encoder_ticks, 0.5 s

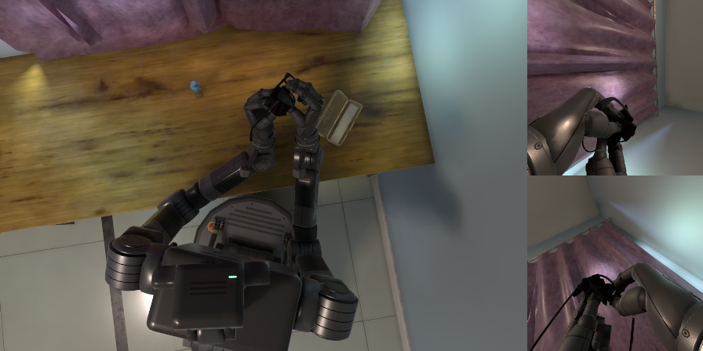R joints 12 -8 -13 106 153 -23 -85, 484 -22 402, 43 79 43, 44 -60 67, 0, tips 16 42 122, 22 57 125, 6 56 124, -10 43 56, -22 42 51. L joints 21 1 -43 99 52 52 38, 450 -3 416, 35 -53 78, -49 -81 -33, 0, tips 12 -36 126, 25 -48 125, 7 -51 128, -10 -43 56, -22 -42 51. Torso joints 312. Base. Camera 186 -44 1313, 9 3 -100, 23 -97 -1
2185,1961,1896,3253,3791,1791,1076,0,16,42,122,22,57,125,6,56,124,-10,43,56,-22,42,51,2291,2065,1556,3173,2638,2635,2483,0,12,-36,126,25,-48,125,7,-51,128,-10,-43,56,-22,-42,51,312,0,0,2048

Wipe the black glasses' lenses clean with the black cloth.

2184,1961,1896,3253,3791,1791,1075,0,17,57,116,22,48,122,6,49,121,-11,42,56,-22,42,51,2276,2048,1571,3173,2629,2617,2418,0,15,-54,121,21,-41,123,5,-41,123,-10,-43,56,-22,-42,51,312,0,0,2048
